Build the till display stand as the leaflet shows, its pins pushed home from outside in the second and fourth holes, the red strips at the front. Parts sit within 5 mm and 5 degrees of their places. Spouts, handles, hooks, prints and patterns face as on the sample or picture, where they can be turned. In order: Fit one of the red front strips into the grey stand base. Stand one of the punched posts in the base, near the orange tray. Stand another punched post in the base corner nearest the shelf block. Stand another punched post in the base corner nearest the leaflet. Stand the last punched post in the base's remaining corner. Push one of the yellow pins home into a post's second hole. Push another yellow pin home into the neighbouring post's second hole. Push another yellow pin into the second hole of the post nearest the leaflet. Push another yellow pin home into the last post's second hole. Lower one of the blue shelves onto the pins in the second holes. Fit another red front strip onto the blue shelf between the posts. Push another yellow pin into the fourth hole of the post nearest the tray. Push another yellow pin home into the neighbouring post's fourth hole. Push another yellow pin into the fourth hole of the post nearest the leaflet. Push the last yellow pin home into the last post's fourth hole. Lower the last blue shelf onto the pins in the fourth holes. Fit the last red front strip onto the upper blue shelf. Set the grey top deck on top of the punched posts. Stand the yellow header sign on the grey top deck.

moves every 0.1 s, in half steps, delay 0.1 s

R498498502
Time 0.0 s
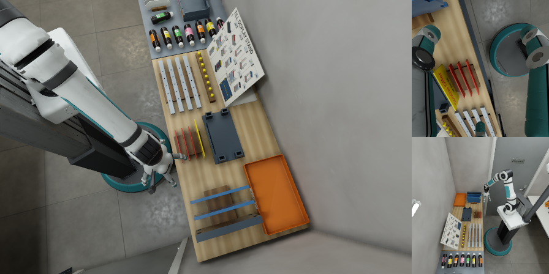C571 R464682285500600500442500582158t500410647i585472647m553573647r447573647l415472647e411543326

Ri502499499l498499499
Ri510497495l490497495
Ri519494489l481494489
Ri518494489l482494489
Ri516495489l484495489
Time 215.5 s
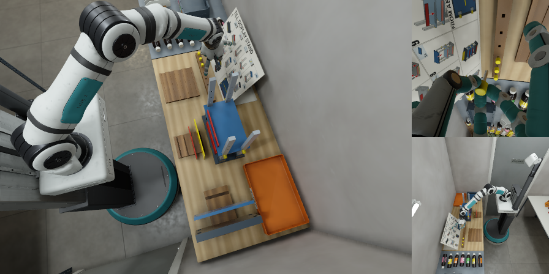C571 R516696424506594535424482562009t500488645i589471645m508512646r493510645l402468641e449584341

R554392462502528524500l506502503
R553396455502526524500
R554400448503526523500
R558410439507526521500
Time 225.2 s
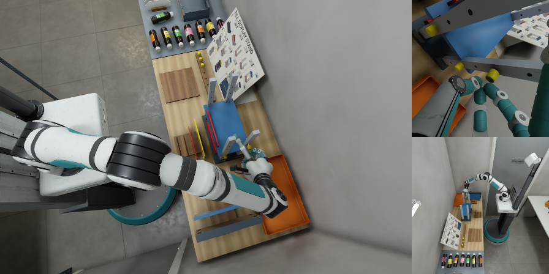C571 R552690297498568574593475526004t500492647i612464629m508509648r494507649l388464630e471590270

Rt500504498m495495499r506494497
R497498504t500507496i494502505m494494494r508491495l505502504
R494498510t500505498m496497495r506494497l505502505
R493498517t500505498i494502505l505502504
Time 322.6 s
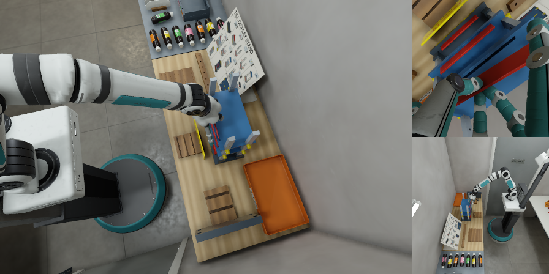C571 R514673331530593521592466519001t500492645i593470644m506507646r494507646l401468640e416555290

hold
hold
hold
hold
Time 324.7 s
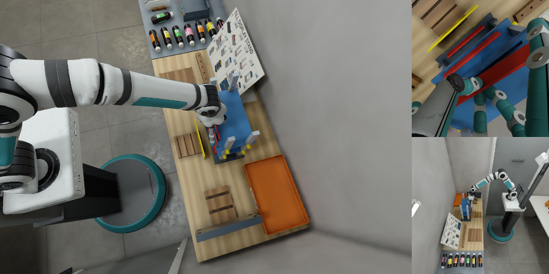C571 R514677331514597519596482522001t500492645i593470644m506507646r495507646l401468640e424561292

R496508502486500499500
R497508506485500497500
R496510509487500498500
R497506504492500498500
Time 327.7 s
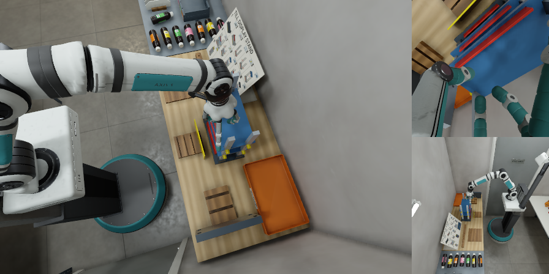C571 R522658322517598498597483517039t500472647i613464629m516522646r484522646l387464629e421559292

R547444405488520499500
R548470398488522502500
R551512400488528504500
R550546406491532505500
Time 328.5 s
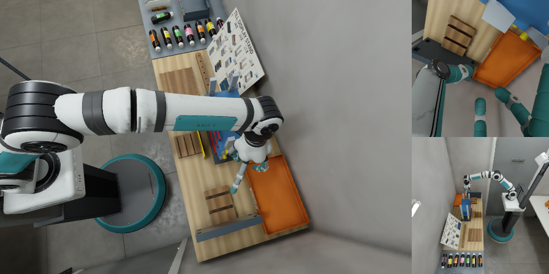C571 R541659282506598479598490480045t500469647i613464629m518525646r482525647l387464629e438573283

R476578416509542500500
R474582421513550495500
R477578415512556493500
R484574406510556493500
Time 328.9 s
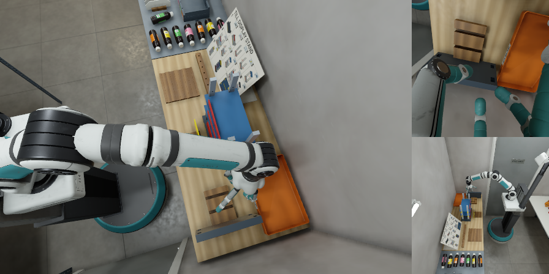C571 R537676263499599484586493450045t500469647i613464629m518525646r482525647l387464629e442577274

R489574402507556492500
R489572402504554491500
R485570404504552491500
R484568409504550491500
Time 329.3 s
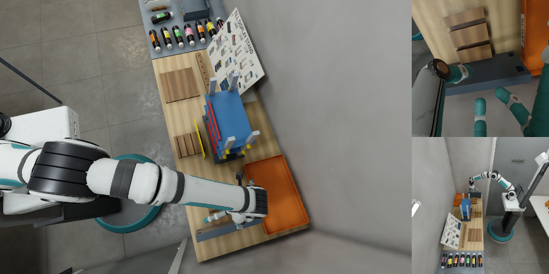C571 R534693243499600491557493418045t500469647i613464629m518525646r482525647l387464629e445583263

R486558426505542493500
R490542447504530495500
R492522472501516497500
hold
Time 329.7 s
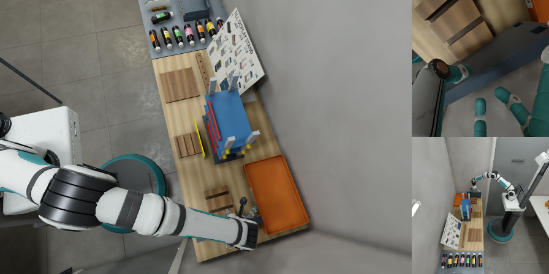C571 R532705226501600494529494404045t500469647i613464629m518525646r482525647l387464629e447590253

hold
R498496501
R498500501
R498510501499500498500
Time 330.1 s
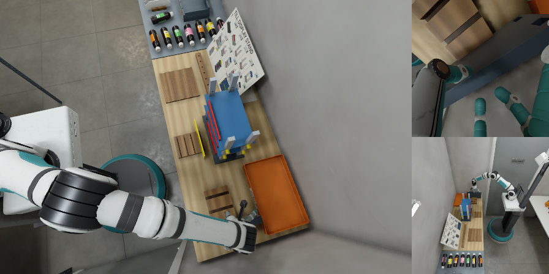C571 R531706225502600494527494404045t500469647i613464629m518525646r482525647l387464629e447590253

R497522504
R496538502
R496550502
R498556501
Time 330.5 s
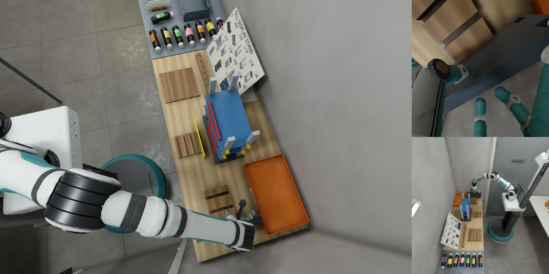C571 R531712226502600494527493404045t500469647i613464629m518525646r482525647l387464629e448592253

R498556501
R498552501497500499500
R497546499t500502500m499499500r501498500
R498530501t500505500m497496500r503496500
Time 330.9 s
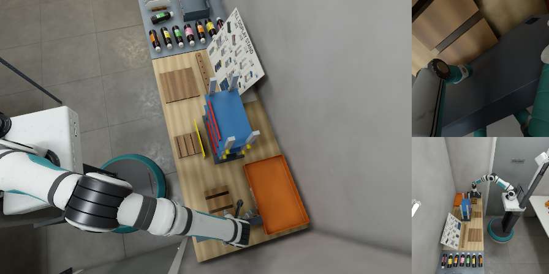C571 R531725226502600493527493404045t500469647i613464629m518525646r482525647l387464629e452602252

R498512501t500505500r503496500
Rt500505500m497496500r503496500
Rt500505500m497496500r503496500
R496498502t500505500m497496500r503495500
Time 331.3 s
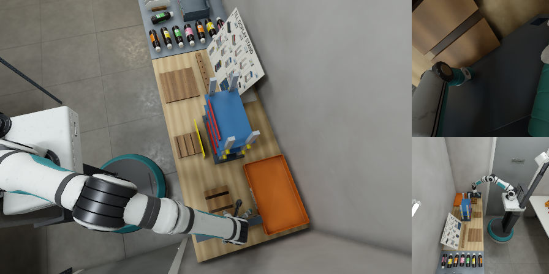C571 R532728226502600493527492404035t500475647i613464629m515521647r485521647l387464629e452603252

Rt500505500m497495500r500500499
Rt500505498m498496498r503496498
Rt500515491i496501504m492488492r509487492l503501502
Rt500524484i494502505m487481486r514480487l506502505
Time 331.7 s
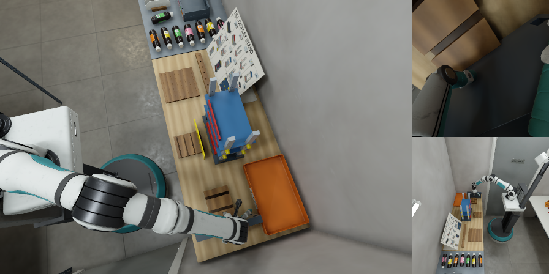C571 R531728226502600493526492404029t500479647i613464629m513519647r487519647l388464630e452603252

Rt500526482i494502505m486479485r514478485l506502505
Rt500526483i494502505m488479486l506502505
R497494499i494502505m490479487r510478486l506502505
R497482499i494502505m491479487l506502504
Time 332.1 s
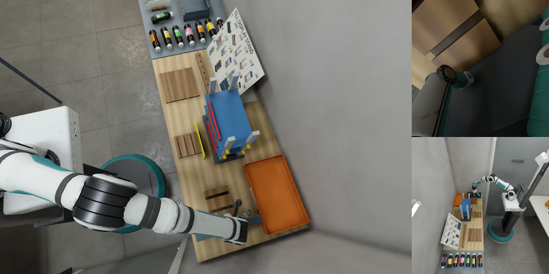C571 R531729226502600493527492404025t500480646i606466635m510518645r490518646l395466635e452603252

R498468501i494502504r509478487l506502504
R498456501i494502504l506502504
R498452501i495501503m492478487l507502504
R498458501i495502503r509477486l507502504
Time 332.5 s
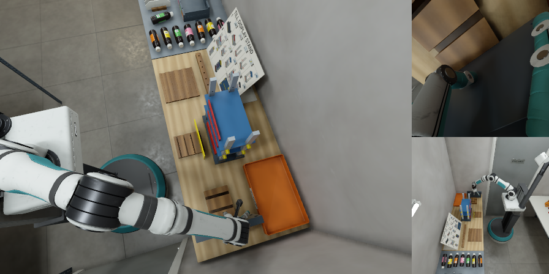C571 R531723226502600493527492404025t500480646i598468641m510518645r490518646l402468640e451600252

R498472501r508477486l506502503
R498486501i496501502m493478487l506502503
R498492501
Ri497501501m493477487r507477486
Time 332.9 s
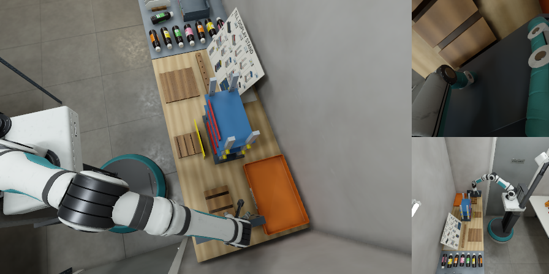C571 R531719226502600493527492404025t500480646i594469643m510518645r490518646l409470644e450596252

hold
Rt500526483i497501501m494477487r507476486
hold
R496494502
R496494505
Ri499501501m495477487r506476487
hold
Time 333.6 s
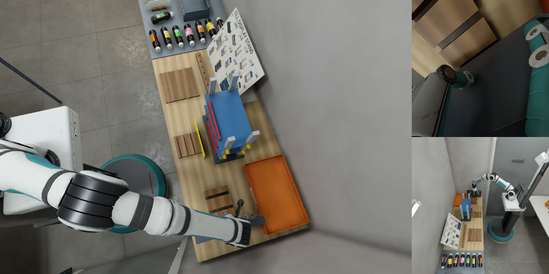C571 R531719226502600493526492404025t500480646i590470644m510518645r490518646l411471645e450596253

hold
R501476515497494495500
R506454533493488488500m496477487r505476486
R511432551490482481500
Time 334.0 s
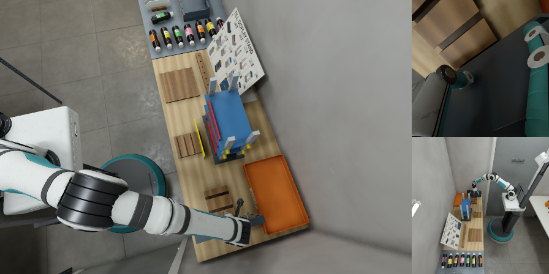C571 R531717227504600492528491404025t500480646i589471645m510518645r490518646l411471645e449594253

R511424560488478477500
R514418565489476474500
R515420562489476474500m497477488r504476487
R514420561489476474500
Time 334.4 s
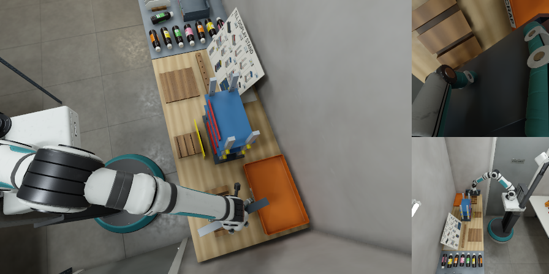C571 R535702239522597486540478411025t500480646i589471645m510518645r489518646l411471645e442579262

R514422561490476473500
R513420559492474472500
R512420557492474472500
R512420557493474474500t500526482m498477488r503476487
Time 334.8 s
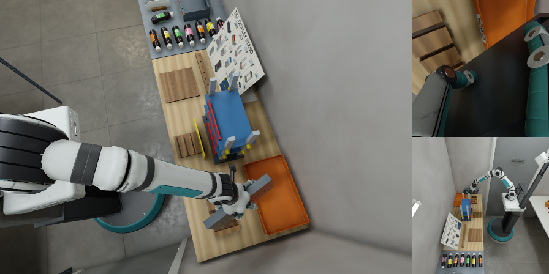C571 R539686252543589485550462422025t500480646i589471645m510518645r489517646l411471645e432566269

R511422555495474473500
R511422555495474473500
R506428554496474475500
R502446542497480481500
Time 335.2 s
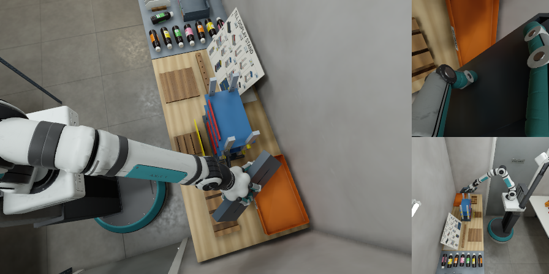C571 R543669264563577491555448434025t500480646i589471645m511517645r489517646l411471645e423558273

R500466525498488488500m499477488r502476487
R501476520498492492500
R500476518498492492500
R499476519498492492500
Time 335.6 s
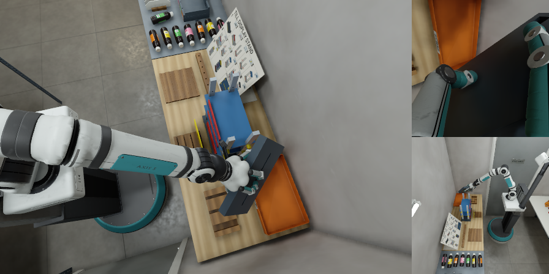C571 R544660272571570498556441442025t500479646i589471645m511517645r489517646l411471645e417554274

R496476518498492492500m500477489r501476488
R496472522499490489500
R497468529498488488500
R497466533495488487500
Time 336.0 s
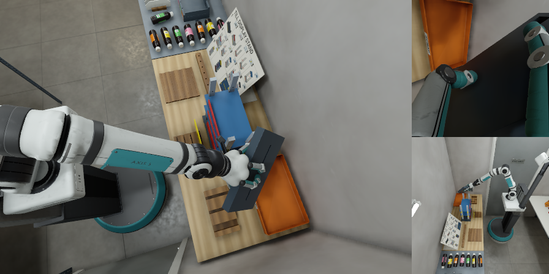C571 R545656276575566502556437446025t500479646i589471645m511517645r489517646l411471645e415553275

R498464535494488485500
R497460545494486480500
R493454560491482475500m501477489r500476488
R493450572490480472500
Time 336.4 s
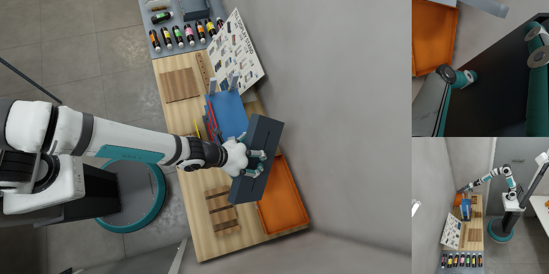C571 R545647286583555508552427456025t500479646i589471645m511517646r489517646l411471645e410550277

R490456575486480469500
R488468576485482467500
R486480575484486470500
R482490577484488470500m502477489r499476488
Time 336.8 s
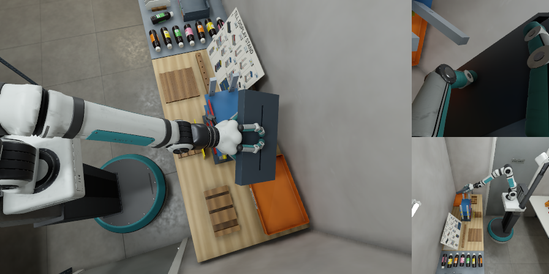C571 R544639301591538515541414469025t500479646i589471645m511517646r489517646l411471645e409550280

R478498577481488469500
R474506579479488468500
R472508580479490468500
R463518580480490470500
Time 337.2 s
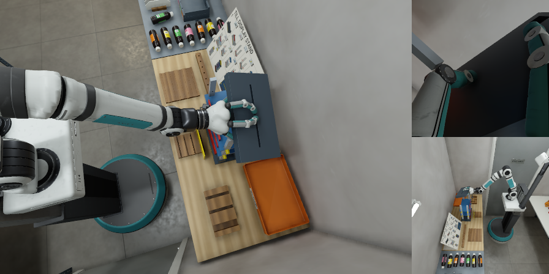C571 R540639319596519519522404485025t500479646i589471645m511517645r488516646l411471645e412552287

R454526576479490473500m503477489
R456532557482492478500
R461534530484494483500
R475526509491496491500
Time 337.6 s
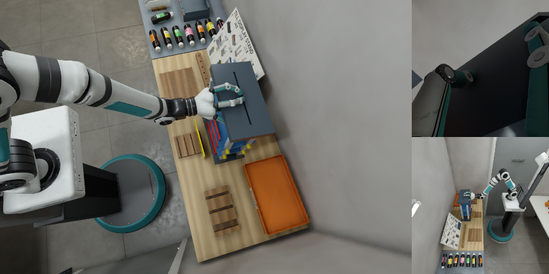C571 R531644335597504523504400502025t500479646i589471645m511516645r489516646l411471645e418558296

R488510499
Rt500528482m504477490r498476489
hold
hold
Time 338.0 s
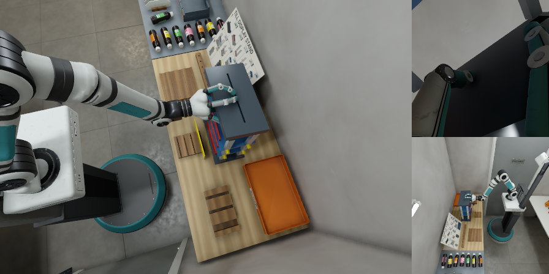C571 R528648337597501525500400506025t500479646i589471645m511516646r489516646l411471645e420560298

hold
R500496496
R501496493
Rr497476488
hold
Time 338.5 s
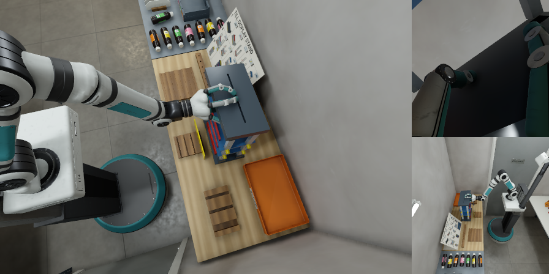C571 R528648337597501525500400506025t500479646i589471645m511516646r489516646l411471645e420560298

hold
R499498494500500496500
R501500493501500493500
R501504493m505477490r496476489
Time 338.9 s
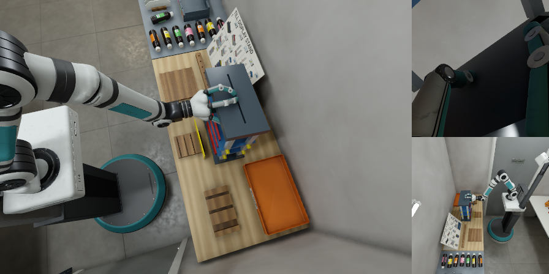C571 R528648336597500525498400506025t500479646i589471645m511516646r488516646l411471645e420560298

R500506496
R496510497
R496510497
R498510496501500497500
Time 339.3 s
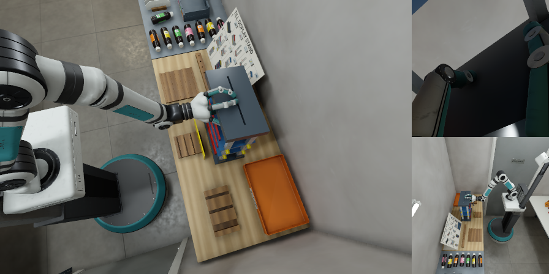C571 R529651336597499525497400506025t500479646i589471645m512516646r488516646l411471645e423562299

R498510496503500496500
R499510498504500500500
R499506498505500502500
R498504496506500499500
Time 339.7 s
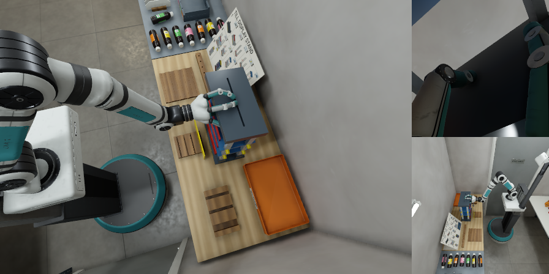C571 R529653336597498525497400504025t500479646i589471645m512516646r488516646l411471645e425564300

R497502495509500495500m506477490r495476489
R497504495507500492500
R498506496504500491500
R496504497503500494500
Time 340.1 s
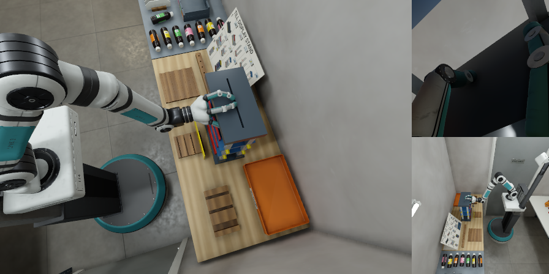C571 R529655336597493524493400499025t500479646i589471645m512516646r488516646l411471645e427567301

hold
hold
hold
R500498496
R500502496t500522487m502483493r499482492
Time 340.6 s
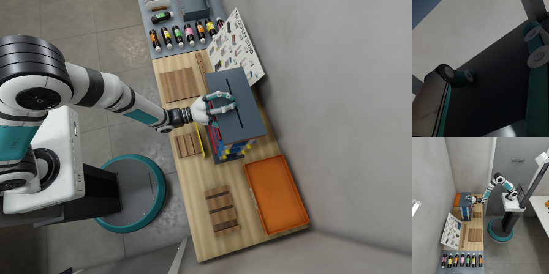C571 R528656336597491524491400498025t500479646i589471645m512516646r488516646l411471645e429569302

R498504496t500508496m500495498r500495498
R498502496t500499500m501500500r499500500
Rm501500500r499500500
R498500496m501500500r499500500
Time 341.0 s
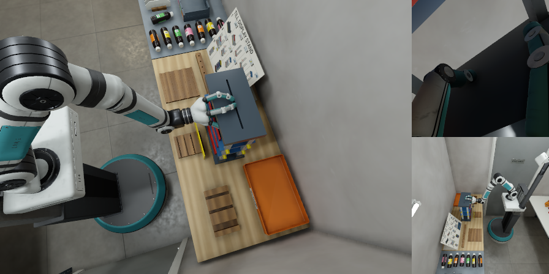C571 R528656335597491524491400498028t500477646i589471645m512518646r488518647l411471645e430569302

Rt500499500m501500500r499500500
Rt500497499m503501499r497501499
Rt500493499i508497496m506505499r494506499l492497496
Rt500494500i513496492m506506499r493507499l487496492
Rt500497501i513496492m505505500r495505500l487496492
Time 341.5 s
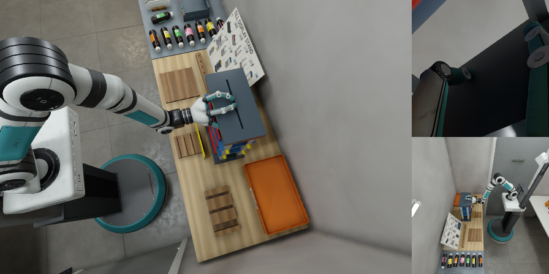C571 R528657335597491524491400498035t500473646i591471645m515520646r486520646l409470644e430570302

Ri513496491m501502501r499502501l487496491
Ri511496492r501500501l490497493
R499500494498496501500i509497493l492497493
R498500492498490501500l494498495
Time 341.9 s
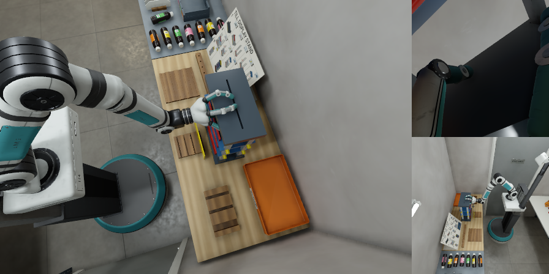C571 R528657335597491524491400498045t500470647i607465634m518524646r482525646l393465634e430570302

R494502489499482503500i502499498
R489502488499474503500
R476500488499468503500i501500499
R464498492499464503500
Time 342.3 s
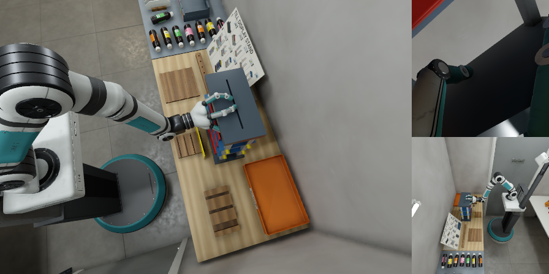C571 R527658334593493536493400498044t500470647i612463630m518524646r482525647l387463629e431569297

R457498496498464505500
R452496496495468507500i502499498
R449496493492482511500
R445496491492498511500
